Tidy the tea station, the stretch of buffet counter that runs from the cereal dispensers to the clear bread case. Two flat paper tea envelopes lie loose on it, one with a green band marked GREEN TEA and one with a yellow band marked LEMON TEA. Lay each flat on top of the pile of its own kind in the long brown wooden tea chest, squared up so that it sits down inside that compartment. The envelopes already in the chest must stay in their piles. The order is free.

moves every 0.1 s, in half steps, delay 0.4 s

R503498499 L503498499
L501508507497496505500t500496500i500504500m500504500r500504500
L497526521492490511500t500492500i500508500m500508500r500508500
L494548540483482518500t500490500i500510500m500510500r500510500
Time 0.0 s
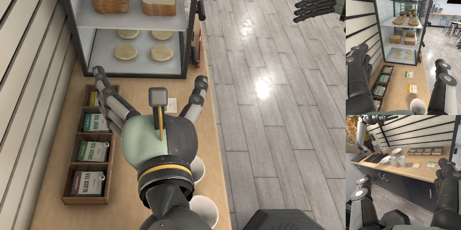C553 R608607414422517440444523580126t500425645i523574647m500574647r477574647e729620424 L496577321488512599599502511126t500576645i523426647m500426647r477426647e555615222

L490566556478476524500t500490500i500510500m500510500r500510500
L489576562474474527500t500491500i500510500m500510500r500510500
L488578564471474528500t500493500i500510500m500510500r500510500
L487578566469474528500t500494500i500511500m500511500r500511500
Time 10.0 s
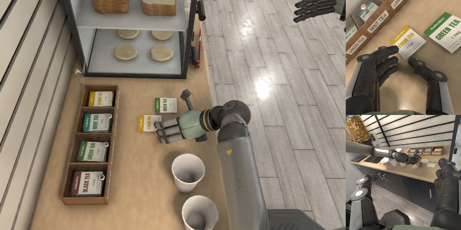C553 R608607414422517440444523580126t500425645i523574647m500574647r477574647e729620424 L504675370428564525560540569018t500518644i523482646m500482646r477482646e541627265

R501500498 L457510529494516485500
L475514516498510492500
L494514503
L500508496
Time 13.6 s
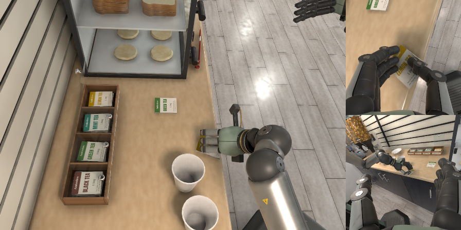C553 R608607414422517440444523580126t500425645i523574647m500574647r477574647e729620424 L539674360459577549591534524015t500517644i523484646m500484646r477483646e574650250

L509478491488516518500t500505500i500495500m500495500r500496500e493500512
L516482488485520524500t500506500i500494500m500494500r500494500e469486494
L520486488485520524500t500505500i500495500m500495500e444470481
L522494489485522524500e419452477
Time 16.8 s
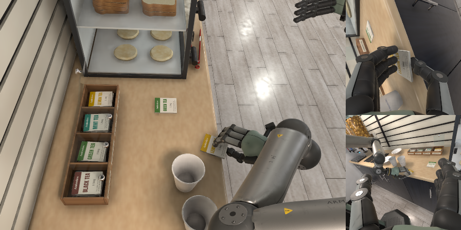C553 R608607414422517440444523580126t500425645i523574647m500574647r477574647e729620424 L549678358440564547550577460020t500519644i523481646m500481646r477481646e531611276

Lt500494500i500506500m500506500r500506500
Lt500494500i500506500m500506500r500506500
Lt500494500i500506500m500506500r500506500
Lt500494500i500506500m500506500r500506500
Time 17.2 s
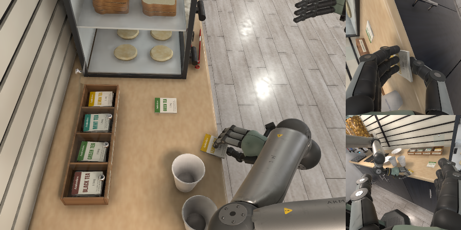C553 R608607414422517440444523580126t500425645i523574647m500574647r477574647e729620424 L549678358440564547550577460013t500516645i523485647m500485647r477486647e531611276

Lt500493499i500506499m500506499r500506499
Lt500492499i500507499m500508499r500506499
Lt500491498r500506499
Lt500493497i500501499m500505497r500504498
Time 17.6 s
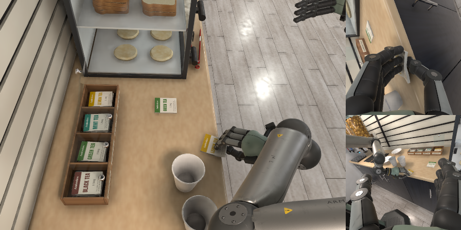C553 R608607414422517440444523580126t500425645i523574647m500574647r477574647e729620424 L549678358440564547550576460001t500511646i523492647m500492647r477493647e531611276

Lt500489495i500503499m500508496r500507497
Lt500485493i500504498m500510495r500509496
Lm500511496
hold
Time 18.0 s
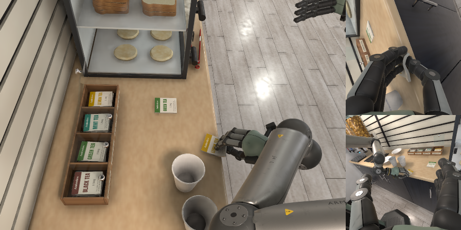C553 R608607414422517440444523580126t500425645i523574647m500574647r477574647e729620424 L550678358440564547550577460001t500511647i523499647m500492649r477495648e531612276

hold
hold
hold
hold
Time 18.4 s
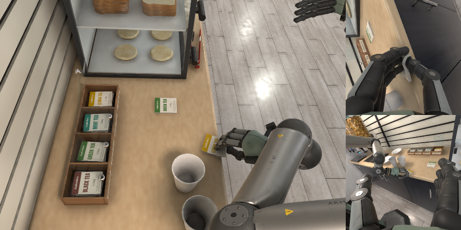C553 R608607414422517440444523580126t500425645i523574647m500574647r477574647e729620424 L550678358440564547550577460001t500510647i523502645m500492648r477495648e531612276

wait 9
L503490499
L503476499
L502458496
L497440496t500489495i500499500m500510496r500500501
L487430500500496500500t500488495r500500501
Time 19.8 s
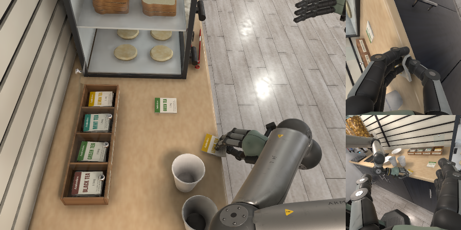C553 R608607414422517440444523580126t500425645i523574647m500574647r477574647e729620424 L550678358440564547550577460001t500510647i523502645m500492648r477496647e531612276

L477426505502494501500t500487494i500500501m500511496e568566434
L462426511501492503500i500501500r500501499e567562466
L444426524501490503500t500487494m500512496e564564503
L426436530502488501500e555560532
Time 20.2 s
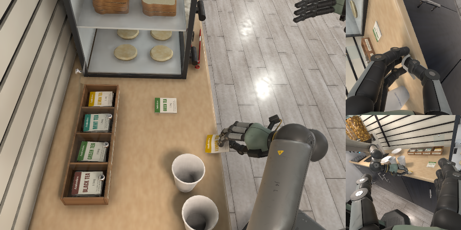C553 R608607414422517440444523580126t500425645i523574647m500574647r477574647e729620424 L549670359440565547551576460001t500509647i523502644m500491649r477503645e538622262

L414446537502488501500e529540555
L409458542503488504500e502518567
L407468545503488504500e483500568
L404476546501488503500
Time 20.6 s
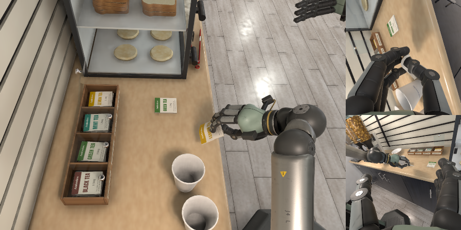C553 R608607414422517440444523580126t500425645i523574647m500574647r477574647e729620424 L538653362437565542554576464001t500509646i523503645m500490649r477503645e555638253

L404484546501488503500
L407490545502488501500
L405494544502488501500
L405498544502490501500
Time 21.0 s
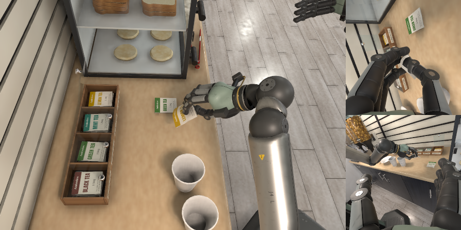C553 R608607414422517440444523580126t500425645i523574647m500574647r477574647e729620424 L518645371432564537556577469001t500508646i523503645m500490649r477503645e559645266

L405502544502490501500
L404506546502488501500
L404510546503488504500
L404514546503488504500
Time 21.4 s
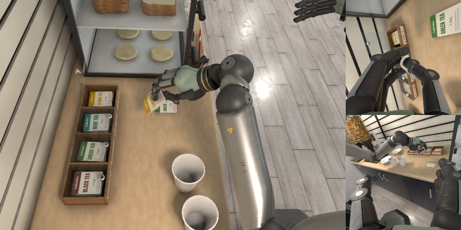C553 R608607414422517440444523580126t500425645i523574647m500574647r477574647e729620424 L497644381429563530558577475001t500508646i523503645m500490649r477503645e551639278

L408518543502488501500
L415520538502490501500
L432520529502490501500e494450565
L454516518502492501500
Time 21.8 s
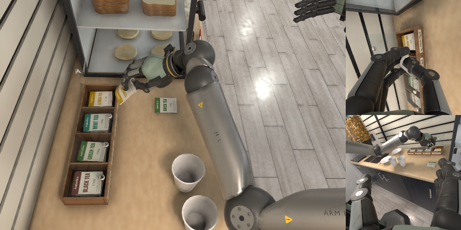C553 R608607414422517440444523580126t500425645i523574647m500574647r477574647e729620424 L476646391426563524559578480001t500508646i523503645m500490649r477503645e543628290

L478506506
hold
Lt500490496i500499501m500511496r500499501
Lt500492497i500498501m500510497r500498501
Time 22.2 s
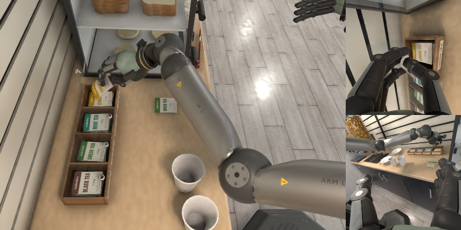C553 R608607414422517440444523580126t500425645i523574647m500574647r477574647e729620424 L460651399424563518561578485001t500508646i523503645m500490649r477503645e540617304

hold
hold
hold
Lm500510496
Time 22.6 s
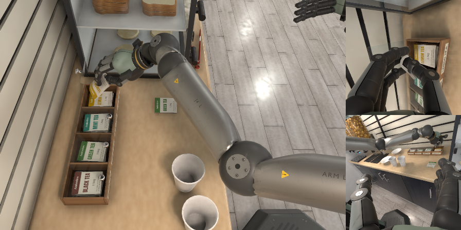C553 R608607414422517440444523580126t500425645i523574647m500574647r477574647e729620423 L458651400424562517561578486001t500508646i523502645m500490649r477503645e540615307

hold
L501498498
hold
hold
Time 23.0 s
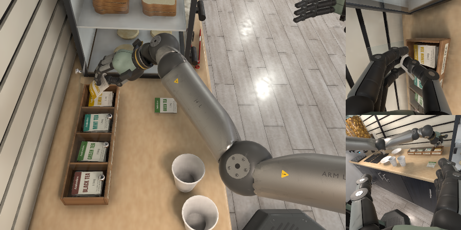C553 R608607414422517440444523580126t500425645i523574647m500574647r477574647e729620423 L458652400424562518561578486001t500509647i523501646m500490649r477502646e540615307

hold
hold
hold
L492516498
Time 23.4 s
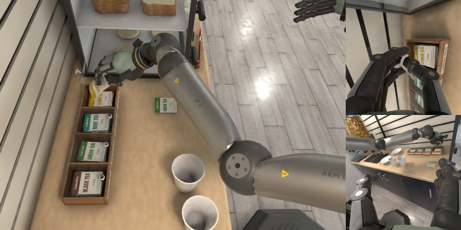C553 R608607414422517440444523580126t500425645i523574647m500574647r477574647e729620423 L458652400424562518561578486001t500509647i523501646m500490649r477502646e540615307

L484536500501500503500
L489540499
L501530498
L512524495
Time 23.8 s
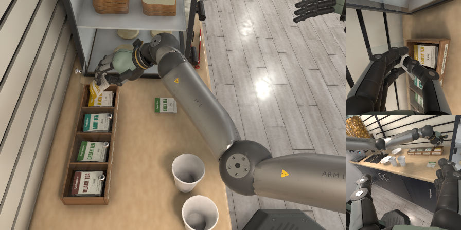C553 R608607414422517440444523580126t500425645i523574647m500574647r477574647e729620423 L458652400424562518561578486001t500509647i523501646m500490649r477502646e540615307

L515520492r500499500
L514514492t500497497i500495501m500505497r500494501
L510506494t500506498i500486501m500496497r500485501
L506496497t500512499i500482501m500490498r500485501
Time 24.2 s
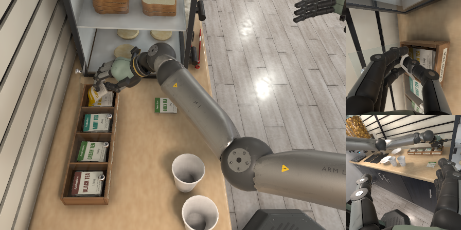C553 R608607414422517440444523580126t500425645i523574647m500574647r477574647e729620423 L456660401423561518560579486001t500509647i523501646m500490649r477501646e541615309

L504490497t500513499i500484500m500489498r500484500
L504488497t500509500i500490500m500492500r500490500
L505490496
L510492494
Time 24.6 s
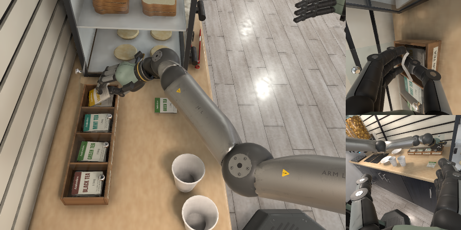C553 R608607414422517440444523580126t500425645i523574647m500574647r477574647e729620423 L458663400423561518560579486003t500511645i523493646m500490647r477493646e542618307

L517492493
L525494491
L531494489
L530490491
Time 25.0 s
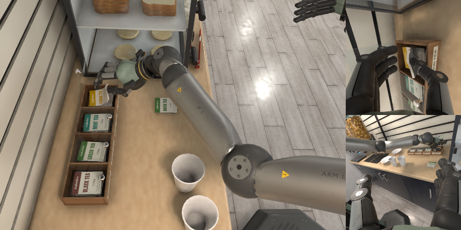C553 R608607414422517440444523580126t500425645i523574647m500574647r477574647e729620423 L459661400423561518560579486023t500521645i523480646m500480646r477481646e541618307

L525488491
L515490494
hold
L503498499
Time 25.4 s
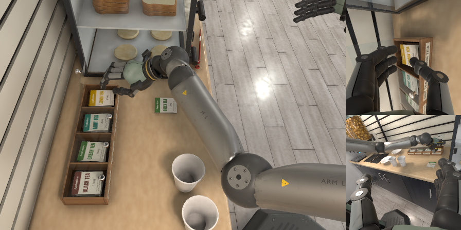C553 R608607414422517440444523580126t500425645i523574647m500574647r477574647e729620423 L464660399423561518560579486024t500522645i523480647m500480647r477480646e541620303

hold
L499494497t500502500i500499500m500499500r500498500
L489474494500504500500t500505500i500495500m500495500r500495500
L475452491501508503500t500508500i500492500m500492500r500492500
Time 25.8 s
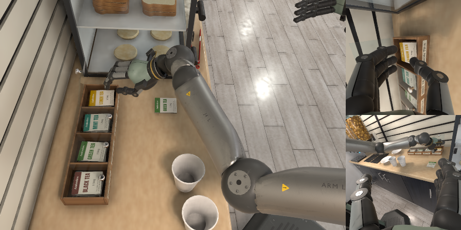C553 R608607414422517440444523580126t500425645i523574647m500574647r477574647e729620424 L467658398423561518560579487024t500522645i523480647m500480647r477480646e541621301

L459438487502510505500t500507500i500492500m500492500r500493500
L447434485502512505500i500495500m500495500r500495500
L441440486502512505500e479470493
L440452485503510504500
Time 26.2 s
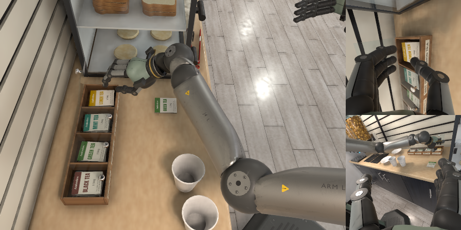C553 R608607414422517440444523580126t500425645i523574647m500574647r477574647e729620424 L466655398423561519559579485029t500524645i523477647m500477647r477477646e541621301

L440474488501506503500
L450500496
L469518499
L489524499
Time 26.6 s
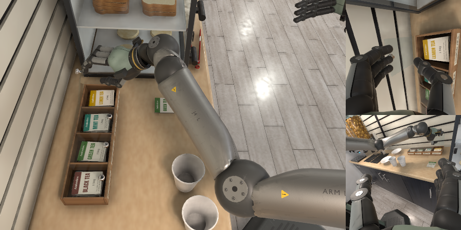C553 R608607414422517440444523580126t500425645i523574647m500574647r477574647e729620424 L454642395422558526554582481041t500530645i523471647m500471647r477471646e537616298

L511520497
L527510496
L537506495
L542510498t500502500i500499500m500499500r500499500
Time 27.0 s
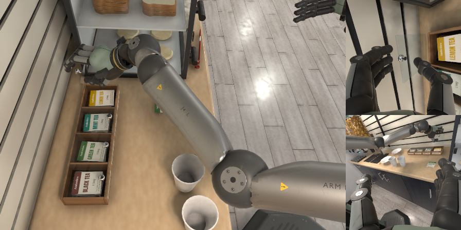C553 R608607414422517440444523580126t500425645i523574647m500574647r477574647e729620424 L445643395423557527554582480041t500530645i523471647m500471647r477471646e535612300

L539514503501498498500t500505500i500495500m500496500r500495500
L534516505500496496500t500505500m500495500
L530518507498494495500
L530522507497494494500m500498500
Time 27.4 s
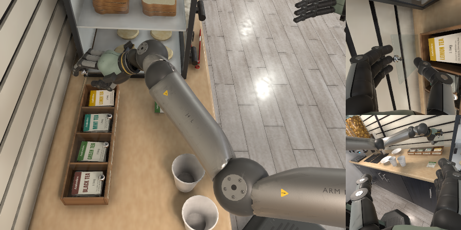C553 R608607414422517440444523580126t500425645i523574647m500574647r477574647e729620424 L449645395423557528554582480041t500530645i523471647m500471647r477471646e536615298

L529528505498494495500
L528532504498494495500
L525536504498494495500
L522538505498494495500
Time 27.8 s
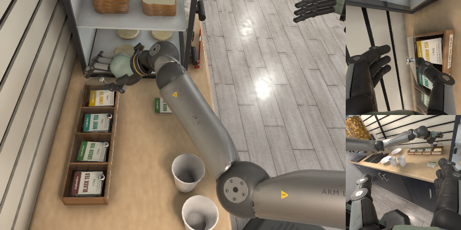C553 R608607414422517440444523580126t500425645i523574647m500574647r477574647e729620424 L458650396424560525557580482050t500535645i523467647m500466647r477467646e538618298

L520534502
L514526499
L512528495t500506500
L513528498t500511501
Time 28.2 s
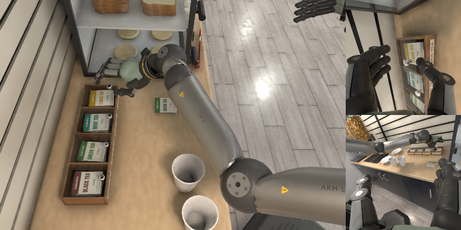C553 R608607414422517440444523580126t500425645i523574647m500574647r477574647e729620424 L463657398425563521560578483051t500535645i523466647m500466647r477467646e541621301

L522522498t500516503
L533514498t500521504
L523502496t500512502
Lt500501500
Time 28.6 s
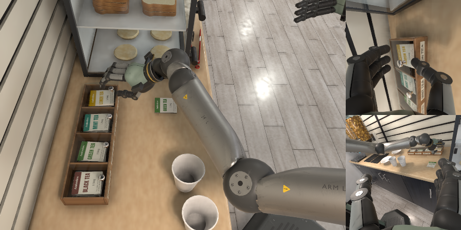C553 R608607414422517440444523580126t500425645i523574647m500574647r477574647e729620424 L466662398425563520561577484039t500523642i523466647m500466647r477467646e542622302

L502496496t500497500
hold
L501496494t500499500i500498500m500498500r500498500
L509488480e493500483
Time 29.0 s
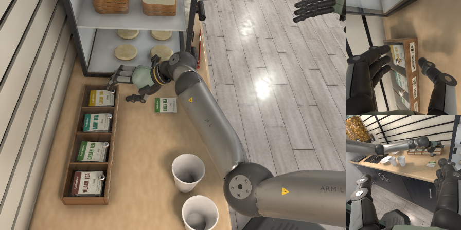C553 R608607414422517440444523580126t500425645i523574647m500574647r477574647e729620424 L471664398426564520562577483055t500539645i523466647m500466647r477466646e543624300

L518480462500498500500t500501500i500498500r500498500
L520476438500496500500
L518480417501496498500
L511484408501496498500
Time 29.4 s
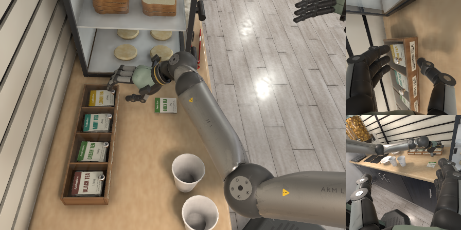C553 R608607414422517440444523580126t500425645i523574647m500574647r477574647e729620424 L471664398426564520562577484053t500537645i523466647m500466647r477466646e543624300

L506488405500494500500
L502490405
L501494407500496500500
L496498407500494500500
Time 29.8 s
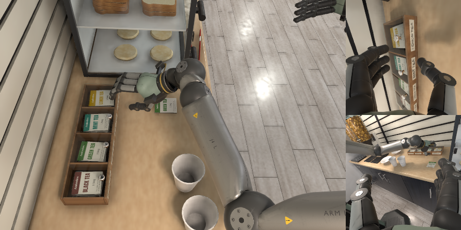C553 R608607414422517440444523580126t500425645i523574647m500574647r477574647e729620424 L475660386425564518562577485055t500537645i523464647m500465647r477465646e542628287

L493502412
L486506429498496499500
L483510452498496499500
L488508475
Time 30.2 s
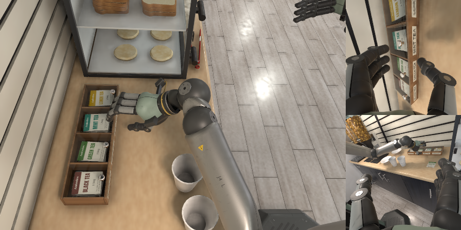C553 R608607414422517440444523580126t500425645i523574647m500574647r477574647e729620424 L475658364425564516563577487055t500538645i523464647m500465647r477465646e545632270

hold
hold
hold
L488514498e488488500
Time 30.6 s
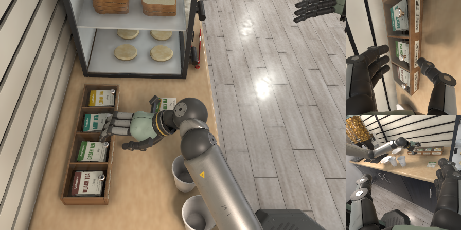C553 R608607414422517440444523580126t500425645i523574647m500574647r477574647e729620424 L472659351425565514564576489055t500538645i523464647m500465647r477465646e549635259

L474528497
L469522494
L474512497
L482502499
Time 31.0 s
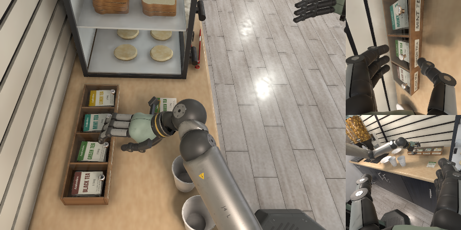C553 R608607414422517440444523580126t500425645i523574647m500574647r477574647e729620424 L472660350425564513563576489055t500538645i523464647m500465647r477465646e549635259

L489494499
L495484497
L495478497t500498500
L495474497t500496499
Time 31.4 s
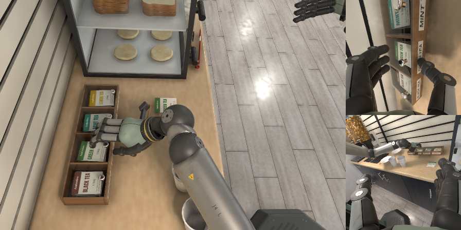C553 R608607414422517440444523580126t500425645i523574647m500574647r477574647e729620424 L466665350425565513564576489055t500538645i523464647m500465647r477464646e547632259

L492472498t500495499
L488468498t500494499
L479462497t500493499
L471454498t500493500
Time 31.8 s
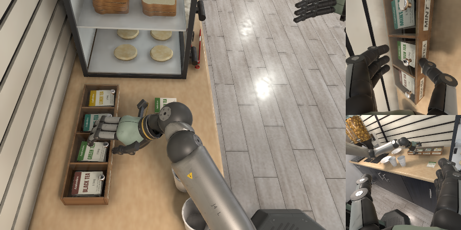C553 R608607414422517440444523580126t500425645i523574647m500574647r477574647e729620424 L465662350425565513564576489059t500541645i523464647m500465647r477464646e547633260

L469448499
L465446497
L463450496
L459454496t500501500
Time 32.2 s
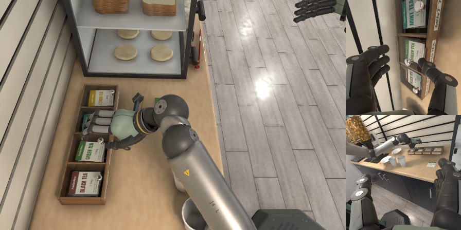C553 R608607414422517440444523580126t500425645i523574647m500574647r477574647e729620424 L461655350425565513564576489055t500538644i523464647m500465647r477464646e547633263

L458462498t500503500
L459468496
L463476496
L472482496
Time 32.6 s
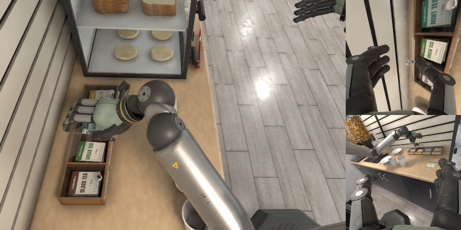C553 R608607414422517440444523580126t500425645i523574647m500574647r477574647e729620424 L454646349425564513563576489052t500534645i523464647m500465647r477464646e545632269

L483488498
L492492498
hold
hold
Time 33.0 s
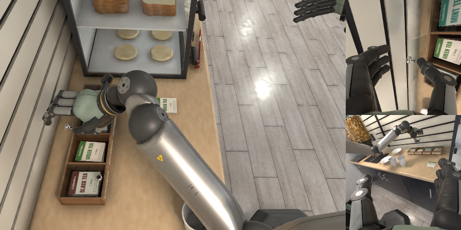C553 R608607414422517440444523580126t500425645i523574647m500574647r477574647e729620424 L444639349425565513564576489054t500537645i523464647m500465647r477464646e541628274

hold
L529496497
L556496501503498499500t500499500i500502500m500502500r500502500
L575502516513492498500t500495500i500505500m500505500r500505500
L581512535523484495500t500492500i500508500m500508500r500508500
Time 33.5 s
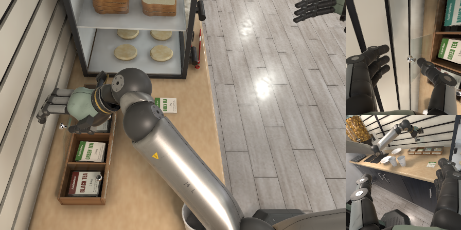C553 R608607414422517440444523580126t500425645i523574647m500574647r477574647e729620424 L442638349425564513563577489055t500537645i523464647m500465647r477464646e540626275

L582522549526482494500t500489500i500511500m500511500r500510500
L580526557526482494500t500488500i500512500m500512500r500511500
L578528558526482494500t500492500i500507500m500507500r500507500
L575528559526482494500t500497500i500502500m500502500r500502500
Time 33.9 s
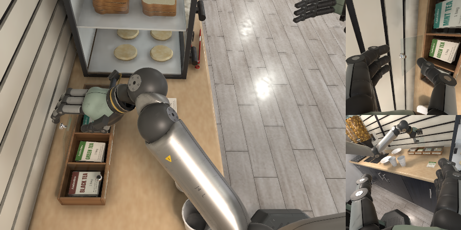C553 R608607414422517440444523580126t500425645i523574647m500574647r477574647e729620424 L452638350425564514564576494052t500536645i523466647m500466647r477466646e544631274

L572530560526484494500i500501500m500501500r500501500
L571532562526484494500t500497500i500504500m500503500r500504500
L571534562524484493500t500498500i500501500m500501500r500501500
L569534561524484493500t500495498i500503499m500503499r500502499
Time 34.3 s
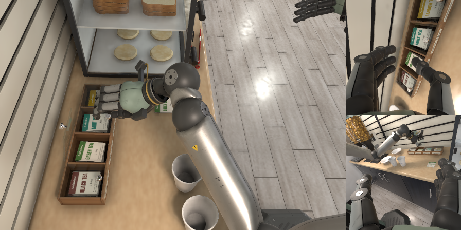C553 R608607414422517440444523580126t500425645i523574647m500574647r477574647e729620424 L467642361426565516567573515030t500525645i523477647m500477647r477477647e548636275

L568536562526482494500t500498500i500502500m500502500r500502500
L568540560526482494500t500499500i500501500m500501500r500501500
L566544559526482494500t500497500i500502500m500502500r500502500
L561546556526484494500t500499500i500500501m500501500r500501500
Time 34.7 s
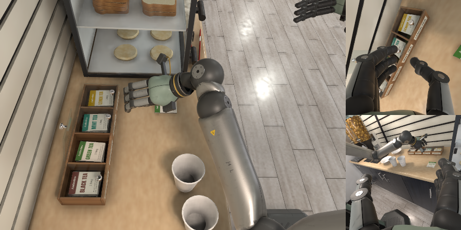C553 R608607414422517440444523580126t500425645i523574647m500574647r477574647e729620424 L485650376427566520567563539024t500522645i523480647m500480647r477480646e548636279

L544542540523486495500t500499500i500501500m500501500e502496530
L530536525518488496500t500501501i500499500m500499500
L512520507511494497500
hold
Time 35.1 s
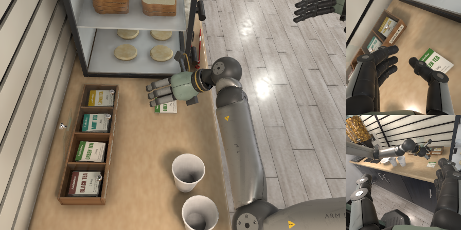C553 R608607414422517440444523580126t500425645i523574647m500574647r477574647e729620424 L500660390428565523563550559020t500520644i523482646m500482646r477481646e547633287

hold
hold
hold
hold
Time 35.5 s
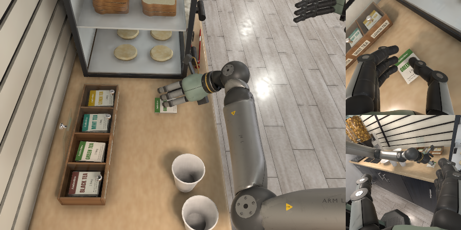C553 R608607414422517440444523580126t500425645i523574647m500574647r477574647e729620424 L507667397427564525559540570019t500520645i523482647m500482646r477482646e547633291

L498498499
hold
hold
hold
L490522497505496498500
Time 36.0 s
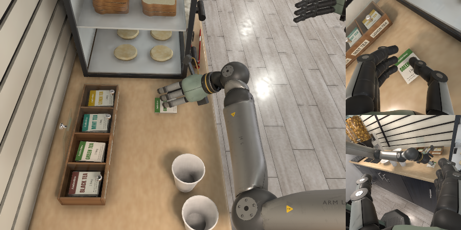C553 R608607414422517440444523580126t500425645i523574647m500574647r477574647e729620424 L507667397428564526560539570021t500520645i523481647m500482646r477482646e547633291

L481544497508492498500
L486542497505494498500i500501500
L495524497
L499510497
L500506496500500500500
